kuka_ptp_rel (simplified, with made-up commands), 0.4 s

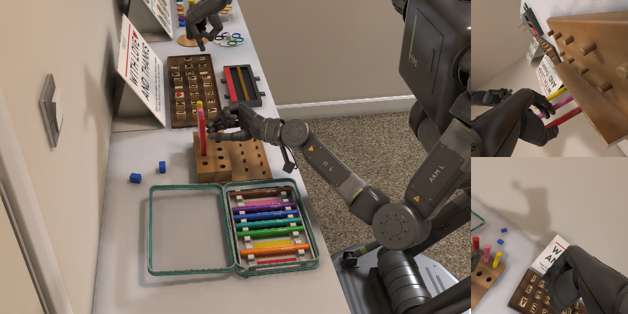R joints 122 50 -118 98 -100 56 -130, 564 -253 252, 0 0 -100, 100 5 0, 0, tips 21 44 80, 18 47 124, 6 44 75, -10 40 67, -22 39 60. L joints 30 13 -53 100 -19 -30 -38, 551 -57 115, 99 5 -12, -5 100 0, 20, tips 15 -29 125, 23 -64 126, 6 -64 125, -10 -40 66, -22 -39 59. Torso joints 278. Base. Camera 573 1014 851, -6 -79 -61, -100 8 -1

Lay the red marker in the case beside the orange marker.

R: PTP_REL {A1 0.03, A2 0.04, A3 0.00, A4 0.06, A5 -0.01, A6 0.01, A7 0.02}
L: PTP_REL {A1 1.81, A2 -0.42, A3 0.13, A4 -2.76, A5 1.08, A6 1.42, A7 0.15}
L: GRIP(0.0)
L: SET_thumb({thumb_x 0.1, thumb_y -7.5, thumb_z 0.0})
L: SET_index({index_x 0.1, index_y 8.3, index_z 0.2})
L: SET_middle({middle_x 0.0, middle_y 5.5, middle_z 0.1})
